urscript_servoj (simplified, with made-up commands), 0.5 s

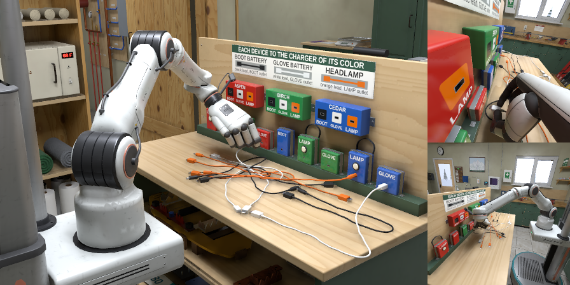R joints -39 51 66 -73 99 130, 704 282 47, 44 -6 -89, -15 -99 0, 1, tips 25 50 155, 26 80 157, 9 65 89, -15 61 79, -31 59 72. Torso joints 517. Base. Camera -333 -960 570, 55 78 -30, 81 -58 -2
servoj([-0.6838, 0.8845, 1.1482, -1.2665, 1.7194, 2.2663])
rq_move(254)
set_thumb([0.025, 0.050, 0.155])
set_index([0.026, 0.080, 0.157])
set_middle([0.009, 0.065, 0.089])
set_ring([-0.015, 0.061, 0.079])
set_little([-0.031, 0.059, 0.072])
set_torso([0.517])
set_base([0.000, 0.000, 0.0000])

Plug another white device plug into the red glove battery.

servoj([-0.6713, 0.9224, 1.0796, -1.2806, 1.7315, 2.2311])
rq_move(255)
set_thumb([0.026, 0.061, 0.149])
set_index([0.028, 0.069, 0.151])
set_ring([-0.014, 0.062, 0.078])
set_little([-0.031, 0.060, 0.072])
set_base([0.000, 0.000, 0.0001])
